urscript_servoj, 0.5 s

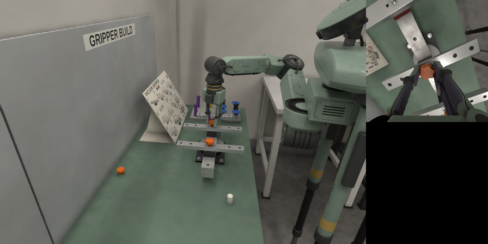R joints 87 112 -69 124 -60 94 148, 564 -111 170, 0 0 -100, -96 28 0, 32. Torso joints 610. Base. Camera 355 824 644, 31 -84 -45, -94 -35 -1
servoj([1.5142, 1.9570, -1.2118, 2.1581, -1.0544, 1.6379, 2.5821])
rq_move(187)
set_torso([0.610])
set_base([0.000, 0.000, 0.0000])

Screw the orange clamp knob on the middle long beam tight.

servoj([1.4644, 1.8390, -1.1585, 2.1595, -1.1120, 1.7476, 1.9054])
rq_move(155)
set_base([0.000, 0.000, 0.0003])
